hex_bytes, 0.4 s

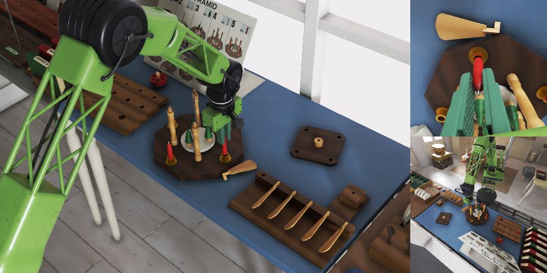R -15 1095 1145, 0 100 0, -70 0 -72, 12. Base. Camera 1950, -4 68 73, 100 6 0

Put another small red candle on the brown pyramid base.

8067F28947EF7DC7FEFFF800800800
